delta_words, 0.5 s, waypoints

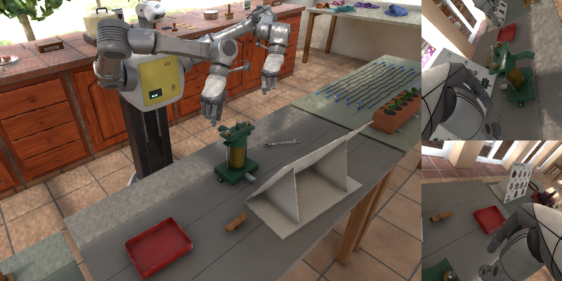R 5 493 834, 0 100 0, -41 0 -91, 11, tips 15 32 134, 17 70 135, 7 47 81, -11 44 72. L 212 501 1064, 0 100 -1, 34 1 94, 14, tips 16 -30 122, 18 -72 124, 7 -47 80, -11 -44 71. Base. Camera 765, -2 57 82, 100 3 0

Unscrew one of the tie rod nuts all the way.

R right 34 up 2 away 12 cw 33 open 1t500500500i500500500m500499500r500500500 L away 1 open 1t500500500i500500500m500500499r500500500 B500500500
